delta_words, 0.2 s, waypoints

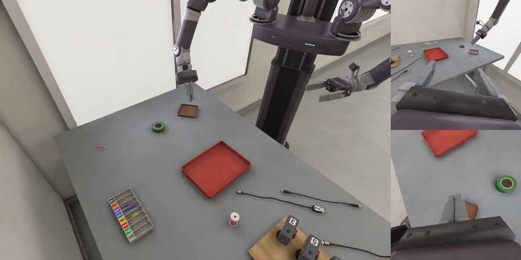R -19 614 874, 20 77 -61, -95 0 -30, 6. L 504 519 781, -97 18 -12, -10 16 98, 94. Base. Camera 1541, 0 69 73, 100 -1 0

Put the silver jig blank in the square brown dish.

R left 2 down 6 away 3 cw 4 close 6 L right 0 B500500500
